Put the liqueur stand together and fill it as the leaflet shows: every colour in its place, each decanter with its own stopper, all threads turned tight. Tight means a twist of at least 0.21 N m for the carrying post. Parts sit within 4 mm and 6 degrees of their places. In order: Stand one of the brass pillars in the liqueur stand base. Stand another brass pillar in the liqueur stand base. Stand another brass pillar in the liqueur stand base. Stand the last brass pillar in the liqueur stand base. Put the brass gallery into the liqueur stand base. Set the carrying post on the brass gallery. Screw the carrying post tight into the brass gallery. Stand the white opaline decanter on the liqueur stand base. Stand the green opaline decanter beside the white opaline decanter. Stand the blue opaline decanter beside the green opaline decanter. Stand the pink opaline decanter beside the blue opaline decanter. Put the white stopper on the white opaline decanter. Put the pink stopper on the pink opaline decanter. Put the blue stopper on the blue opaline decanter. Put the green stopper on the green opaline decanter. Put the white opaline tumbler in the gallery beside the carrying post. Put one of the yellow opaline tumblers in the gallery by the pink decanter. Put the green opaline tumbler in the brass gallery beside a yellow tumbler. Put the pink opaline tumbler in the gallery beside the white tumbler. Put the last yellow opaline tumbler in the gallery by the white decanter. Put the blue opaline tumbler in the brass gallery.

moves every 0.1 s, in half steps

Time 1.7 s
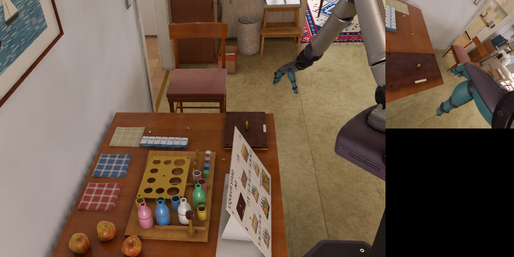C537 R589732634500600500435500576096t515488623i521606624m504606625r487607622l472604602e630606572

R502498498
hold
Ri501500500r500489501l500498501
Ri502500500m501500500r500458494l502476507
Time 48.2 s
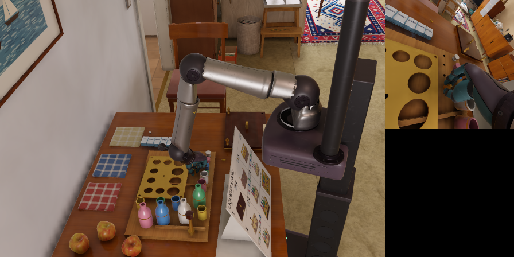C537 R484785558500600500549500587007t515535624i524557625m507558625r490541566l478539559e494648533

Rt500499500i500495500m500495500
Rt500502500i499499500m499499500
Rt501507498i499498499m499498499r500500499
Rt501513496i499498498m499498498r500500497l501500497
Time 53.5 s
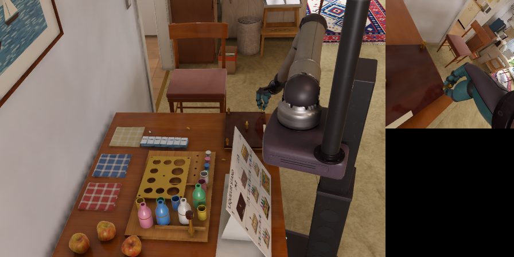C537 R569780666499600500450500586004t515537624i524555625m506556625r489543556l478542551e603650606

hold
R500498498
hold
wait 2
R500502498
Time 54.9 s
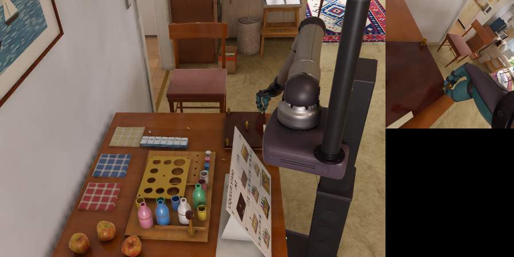C537 R569783666499600500450500586004t515537624i524555625m506556625r489543556l478542551e603653607

R500508498
R500508498
hold
hold
hold
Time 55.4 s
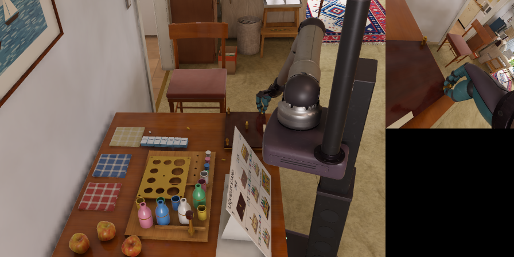C537 R569784666499600500450499586004t514536624i524554625m506556625r489543556l478542551e603655607

Rt500505498i500498499m500497499
Rt500501500i500500501m500500501
R500498496t500498500i500502500m500502500
R498492496t500496500i500504500m500504500
R491474487498504500500t500490499i501512499m500511499r500499502l500499501
R476458478500508500500t501478499i499520499m500523499r500500504l501497503
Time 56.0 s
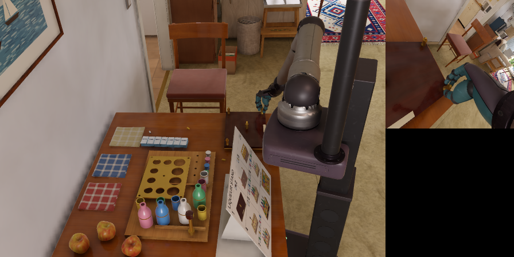C537 R569783665499600500450500587013t514532624i524559625m506561625r489543556l478542551e602653607

R451452456500516500500t501470500i500532500m500527501r500499504l500499504
R431460436498526498500t501468501i499536500m500530502l501499503
R416470421498534498500i500528499m500526500r501497504l501499506
R410476415498538496500t500487499m500517499r501498504
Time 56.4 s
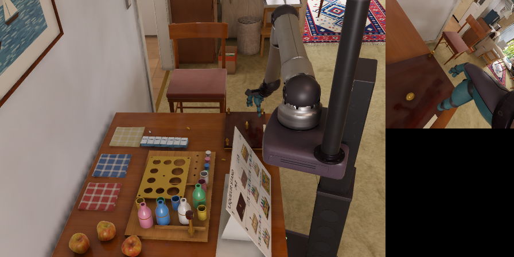C537 R556776654499600499465501594091t515495625i524602625m506600626r490541562l479539557e577640607

R409484411498538496500t500493498r500499504
R407488408498538496500i500501500r500500502
R407492408500538498500r500500502
R405496406500540498500t500499500
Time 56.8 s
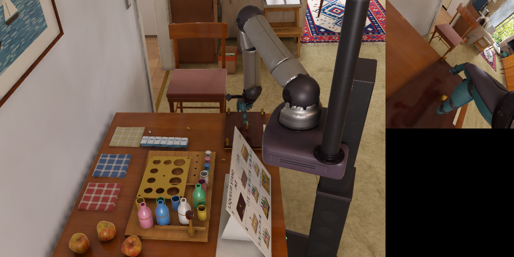C537 R540774639500600499488501599096t515489623i524604625m506604625r490540565l479539559e544636597

R405498406498540498500
R403500406498538498500
R407500408498538498500
R411502413498536498500
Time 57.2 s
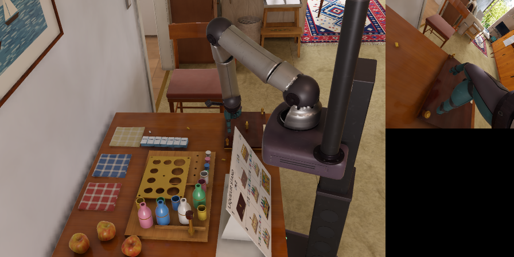C537 R525774625501600498508502600096t515489623i524604625m506604625r490540566l479539559e516637576

R424502424498532498500
R437502437498524498500
R448502448498520500500e403620256
R449500456498518500500e433648254
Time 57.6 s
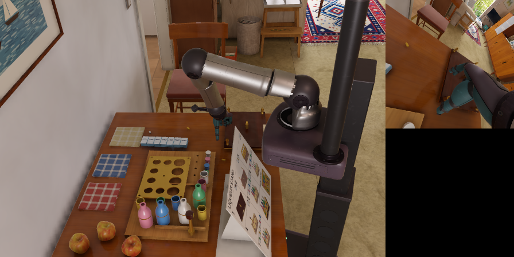C537 R513774612501600496527503596096t515489624i524604625m506604625r490540566l479539559e496648541

R438498449500520502500e471662259
R425496432500528500500e509650290
R412498417500534498500
R409498411498538496500
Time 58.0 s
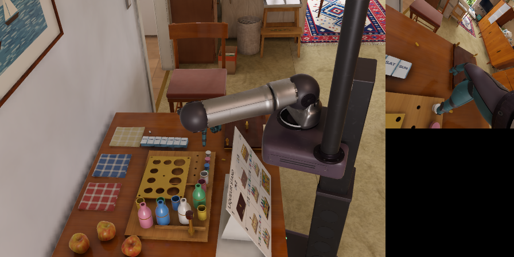C537 R499774600500600496542504591096t515489624i524604625m506604625r490540566l479539559e494673503

R409500411498540496500
R409500413498540498500e525540444
R407500412498540500500e517530465
R407500410498540500500
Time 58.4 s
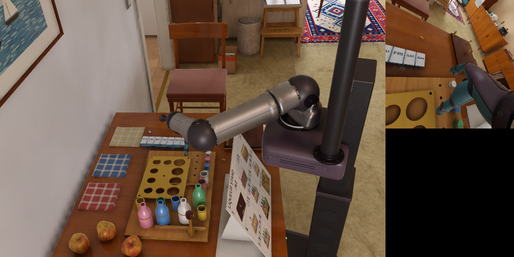C537 R482774584501600496563503578096t515489624i524604625m506604625r490540566l479539559e499682491

R407502410498540500500
R405504410496538500500
R406508414496538500500e490510529
R408508417496538500500e489514537
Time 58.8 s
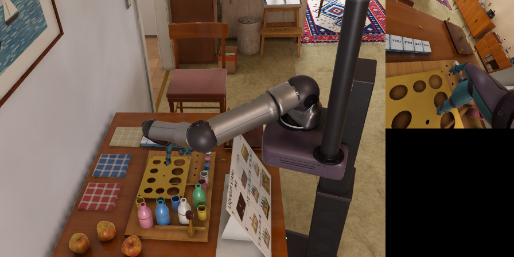C537 R465775568500600495579503561096t515489624i524604625m506604625r490540566l479539559e499684491

R418512421496536500500
R427516430496530500500
R444522447496524500500
R461530465498516502500
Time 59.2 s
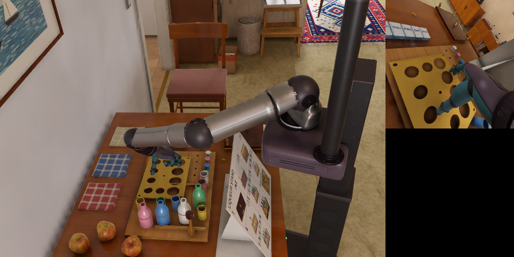C537 R453778556501600494588502547096t515489624i524604625m506604625r490540566l479539559e497687499

R479526482498510502500
hold
R498504500
R502500500
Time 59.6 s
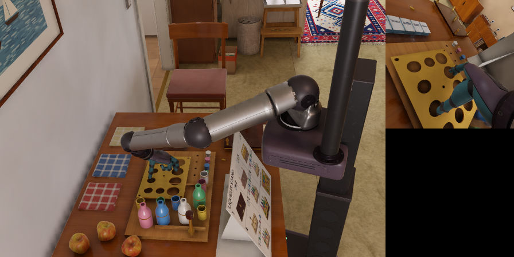C537 R451781555500600494590503544096t515489624i524604625m506604625r490540566l479539559e496690503

hold
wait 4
R504498504
hold
R504498504
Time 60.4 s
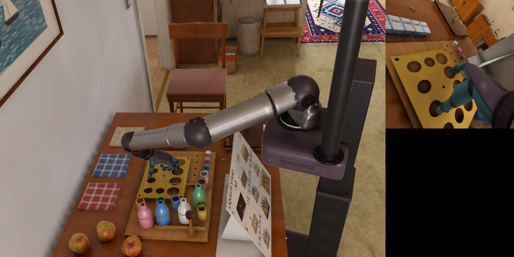C537 R451781555500600493590503544096t515489624i524604625m506604625r490540566l479539559e496690503

hold
hold
Re498494506
Re491476515
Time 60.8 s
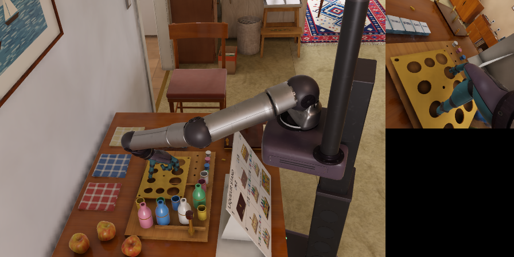C537 R451781555500600493590503544096t515489624i524604625m506604625r490540566l479539559e496689503

Re486462523
Re486454529
Re485454535
Re487458537
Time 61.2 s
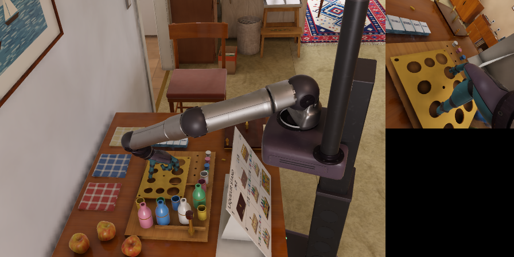C537 R451781555500600493590503544096t515489624i524604625m506604625r490540566l479539559e494682508

Re489460541
Re491464543
Re492466548
Re492472552
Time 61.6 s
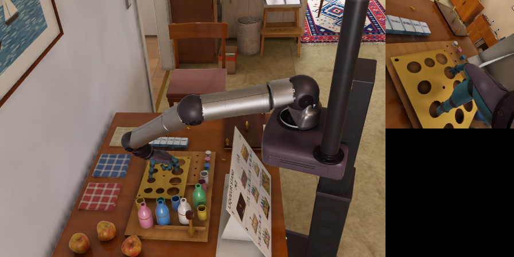C537 R451781555500600493590503544096t515489624i524604625m506604625r490540566l479539559e492675515

Re496474550
Re496480554
hold
hold
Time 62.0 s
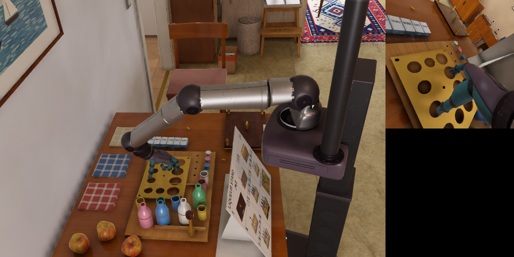C537 R451781555500600493590503544096t515489624i524604625m506604625r490540566l479539559e491670523

hold
hold
R504516500t500504501i500493501m500495500
R504530500
R504534500t500506500i500494500m500495500
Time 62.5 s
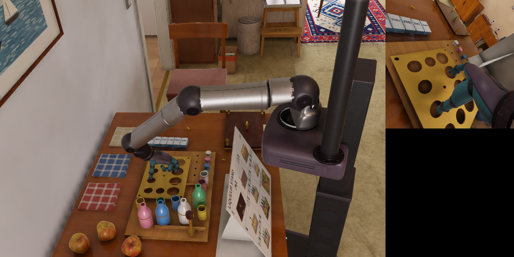C537 R451782555500600493590503544095t515491624i523600626m506602625r490540566l479539559e491673524

R502524500t500505500i500496500m500495500
R502514502t500504500i500496500m500495500
Rt500505500i500495500m500495500
Rt500505500i500496500m500495500
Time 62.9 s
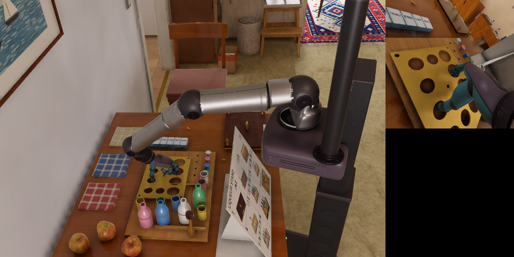C537 R451787555500600493590503544081t515498624i523593626m506595625r490540566l479539559e491676525

Rt500505500i500501500m500495500
R502500500t500505500m500495500
Rt500505500m500495500
Rt500505500m500495500
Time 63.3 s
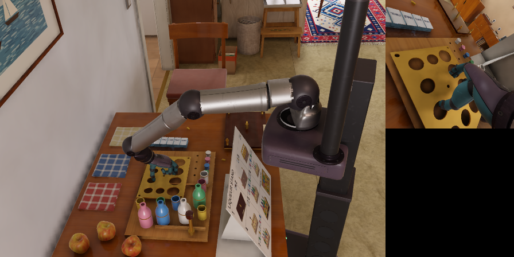C537 R451787555500600493590503544072t515504624i523594625m506589625r490540566l479539559e491676525

Rt500505500m500495500
Rt499499500m500495500
Rt499502500i500499500m500499500
Rt500507500i500497500m500498500r500500499l500501499
Rt500513500i500495501m500497500r500500497l500500497
Rt500514500i500494501m500496500l501500497
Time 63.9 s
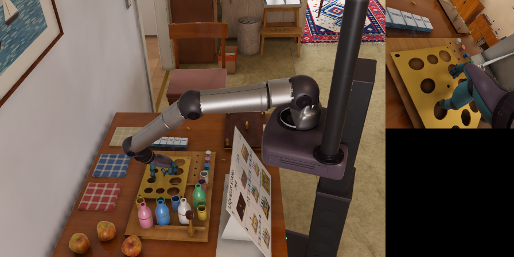C537 R451787555500600494590503544067t516507624i523594625m507585625r490540565l479539558e491676525

Rt500513500i500492501m500494499r500500497l501500497
Rr500500497l501501497
hold
Rm499494499r500500497l500500498
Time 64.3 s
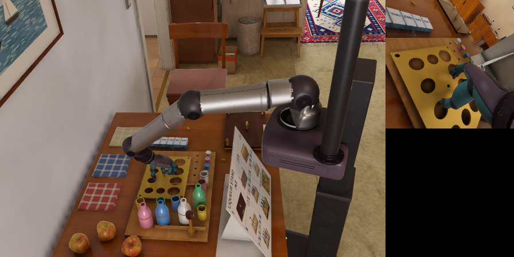C537 R451787555500600494590503544065t516508625i523593626m507584625r491540561l479540555e491676525

Rr500500497l500500498
R502500498498500502500
hold
Rr499501498l500501499
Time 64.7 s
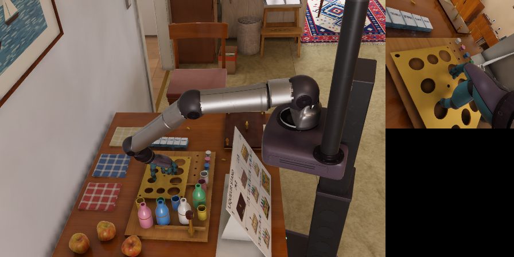C537 R451787555500600493590503544065t516509625i523593626m507584625r490540557l479540552e491676525

hold
R502498500500500500500
R504492500
R504472500500496500500r500502499l500501499
R508450505500492502500
R517432515500478502500
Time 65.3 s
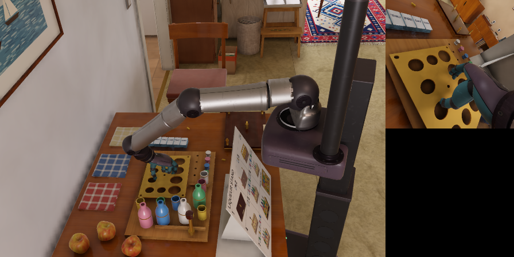C537 R451784555500600493589503546065t515508625i523592626m507584625r490542556l478542551e491672523

R532428529500466502500e505396482
R545438538500456502500
R551452542500454502500
R553466542502452500500
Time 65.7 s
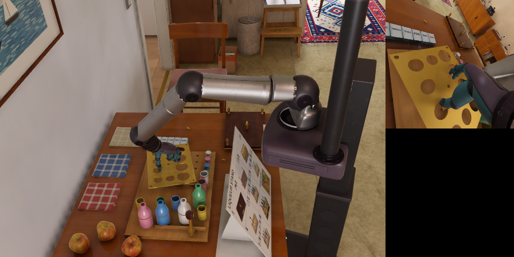C537 R458773561500600493576505565065t515508625i523592626m507584625r490542556l478542551e492654520

R553474544502452500500
R553478542502452500500
R553482544500454502500
R553484544500454502500
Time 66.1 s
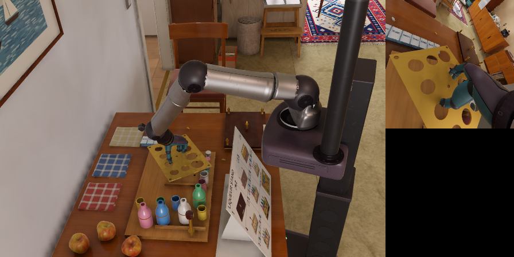C537 R467770568501600494554505584065t515508625i523592626m507584625r490542556l478542551e495645517

R553486544500454502500
R553488544502452502500
R553490544502452502500
R555492544502452502500
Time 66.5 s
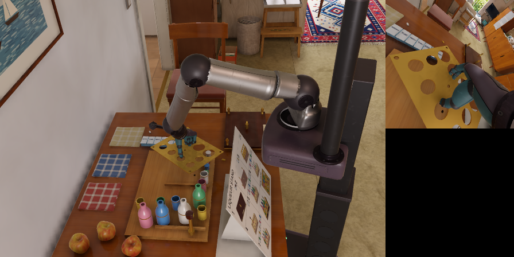C537 R474768575502600494531505595065t515508625i523592626m507584625r490542556l478542551e497639515

R555492544500454502500
R555494544500454502500
R555494544500454502500
R555496542502452502500
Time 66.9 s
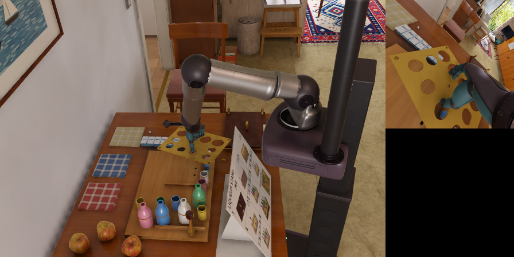C537 R483768583502600495503505600065t515508625i523592626m507584625r490542556l478542551e497640514

R555496542502452502500
R555496542502454502500e486572471
R553496544500454502500e484582477
R553496544500454502500e485592491
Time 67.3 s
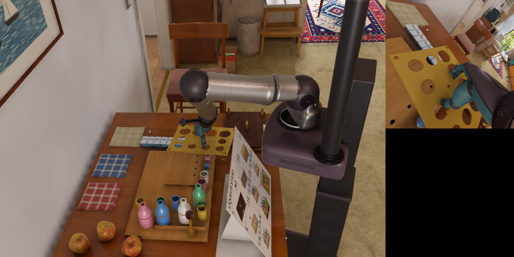C537 R494768591503600496471505596065t515508625i523592626m507584625r490542556l478542551e495651508

R553496544500452502500e485594509
R555496544500452502500e486584531
R555496544500452504500t502512499i501494500r500501500
R555496544500454504500
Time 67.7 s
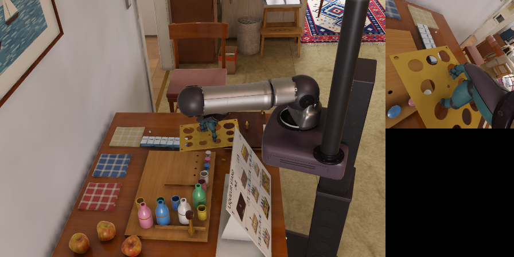C537 R503768599503600497444505583065t515508625i523592626m507584625r490543556l478542551e492666512

R553498544500454504500
R553496544502452502500e501570584
R553498544500452502500e505570587
R555498542500452502500
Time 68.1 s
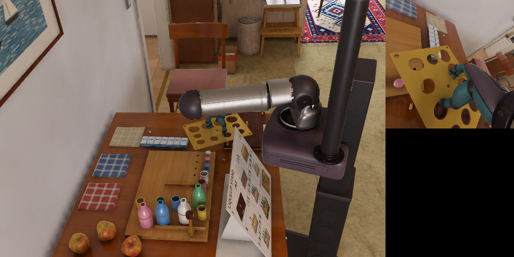C537 R512768607503600498423504563065t516509625i524593625m507584625r490543556l478542551e491678526

R555498542500454504500
R555498542500454504500
R553498544500452504500e528552597
R553498544500452502500e535554591
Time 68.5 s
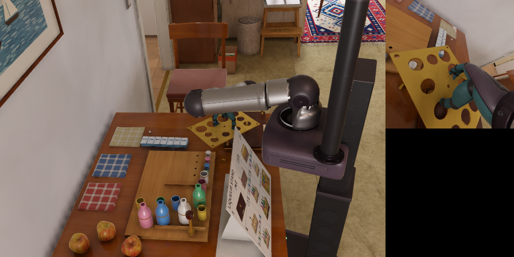C537 R520768613502600499409503542065t516509625i524593625m507584625r490543556l478542551e495688543

R555500544500452502500
R555500542500454502500
R555500542500454502500
R553500542500454502500
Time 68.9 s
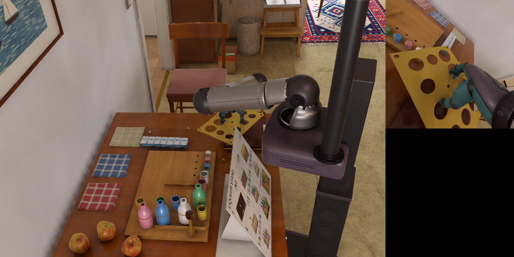C537 R529768621502600499401502514065t516509625i524593625m507584625r490543556l478542551e502696558

R553502542500452502500e551508588
R553504540500452502500e551484592
R553506542500454504500e553468594
R553508542500454504500e557466591
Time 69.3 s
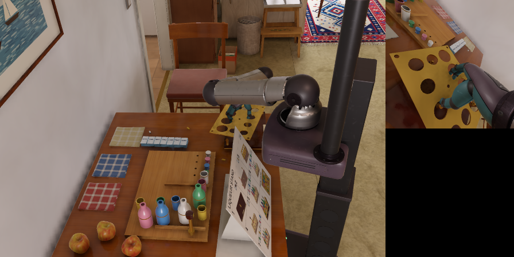C537 R539770630501600499402501482065t516509625i524593625m507584625r490543556l478542551e511696574

R551512542500454502500e560470583
R542518533500462502500e553476566
R532524525502472500500e544480552
R517518511502484500500
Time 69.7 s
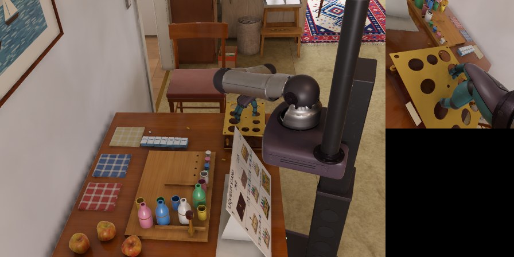C537 R546773636500600499408499460065t516509625i524593625m507584625r490543556l478542551e521691587

R508506505
R502498500500498500500
R500496498t500511499
hold
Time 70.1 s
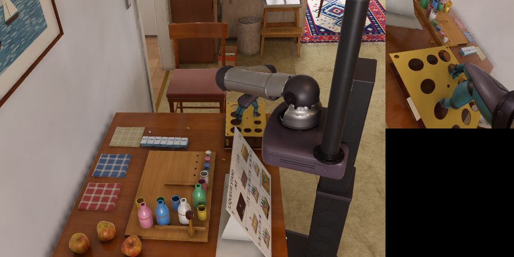C537 R547775637500600499410499456065t516509625i524593625m507584625r490543556l478542551e523691588

hold
Rt500513499i500492500m499493499
R500496496
hold
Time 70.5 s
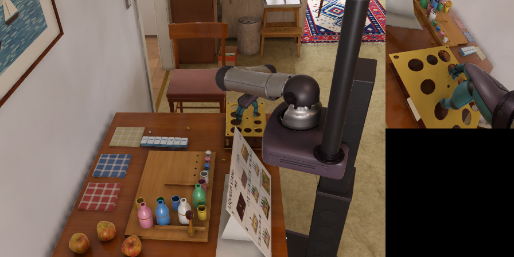C537 R547775637500600499410499456065t516508624i523592625m507584625r490543556l478542551e522691588

R500496496
hold
hold
R500504496502502500500
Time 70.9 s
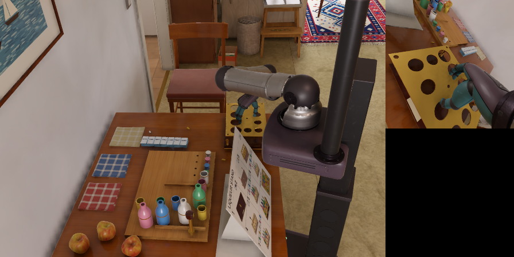C537 R547775637500600499410499456065t515508624i523592625m507583625r490543556l478542551e522691588

R500514496502504498500
R498514494
R500508496
R500500498
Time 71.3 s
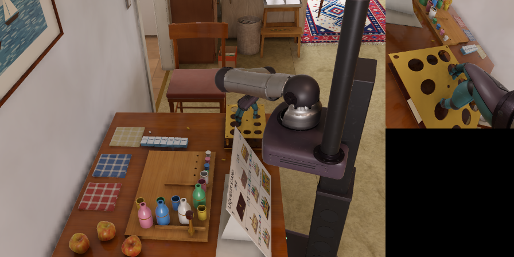C537 R547777637500600500409500458064t515508624i523592625m507583625r490543556l478542551e522692587

hold
hold
hold
hold
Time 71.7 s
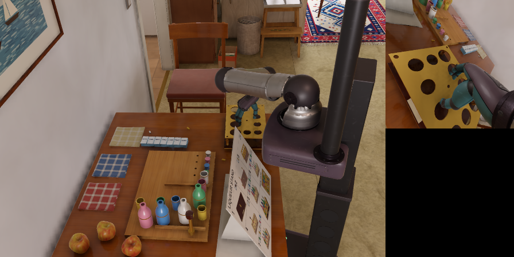C537 R547778637500600500409500458064t515508624i523592625m507583625r490543556l478542551e522692588

hold
R502498498502502502500
R502502496
R502506496t502514499i501493501m499494499
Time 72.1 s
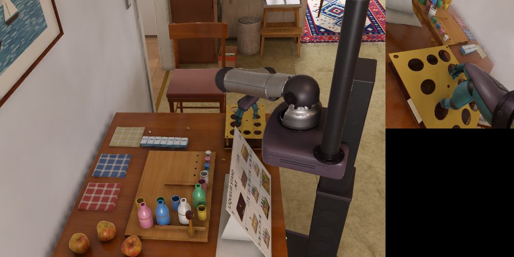C537 R547778637500600501409500458065t515508624i523592625m507583625r490543556l478542551e522692588

R500508498
R500508498
R500508498
R502508498
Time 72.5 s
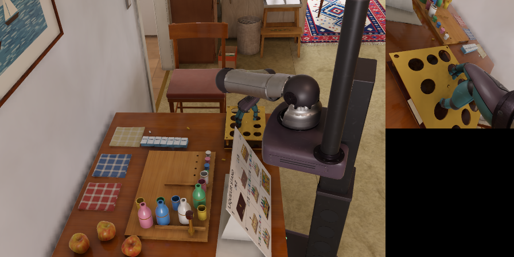C537 R547780637500600501409500458065t516508624i524592626m506584625r490543556l478542551e523693588

R502510498
R502510498
R500508498
R500502498
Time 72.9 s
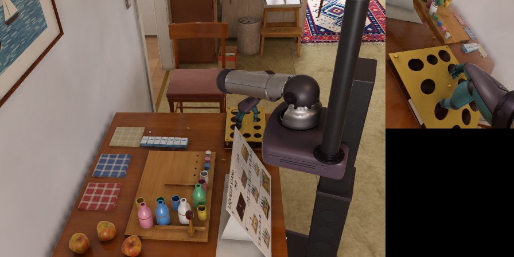C537 R547782637500600501409500458065t516508624i524592626m506584625r490543556l478542551e523694588

hold
R500496498
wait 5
Rt501507500i500496500m499497500
Rt499500500i500499500m500499500
R500496498t500498500i500502500m500502500
R502492498t500496500i500504500m500504500
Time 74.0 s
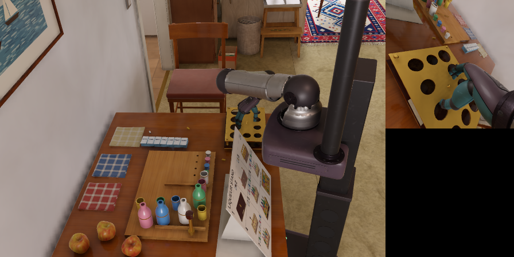C537 R547782636500600501409500458068t516506624i524593625m507585625r490543556l478542551e523694588

R502486498t500489500i500510500m500514500r500499502l500499501
R502480498t500487499i500508500m500517499r500500504l501497503
R500476498t500492500i500503500m500510500r500499504l500498505
R500474498i500497500
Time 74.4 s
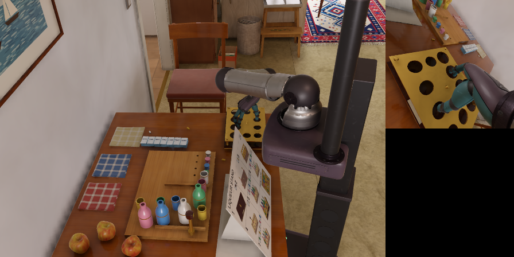C537 R547779636500600501409500458092t515494624i524602626m507600625r490543560l479539554e522692588

R500476498t500501501r500497504l500500502
R502480498i500498500m500499500r500498504l501500502
Rr500499505
R502494498r500500502
